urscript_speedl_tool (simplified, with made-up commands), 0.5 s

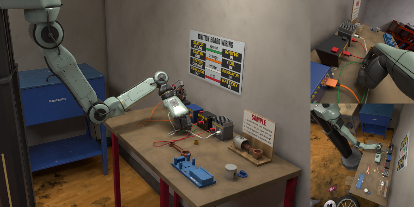R 142 721 1610, 25 96 10, 36 1 -93, 11, tips 22 35 128, 23 78 130, 8 52 88, -13 48 78. Base. Camera 734, 0 35 94, 100 0 0

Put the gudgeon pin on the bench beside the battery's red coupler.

speedl(in_tool([0.004, 0.000, -0.015, 0.00, 0.00, 0.00]), a=5)
rq_move(228)
set_thumb([0.000, 0.000, 0.000])
set_index([0.000, 0.000, 0.000])
set_middle([0.000, -0.001, 0.002])
set_ring([0.000, 0.000, 0.002])
set_base([0.000, 0.000, 0.000])
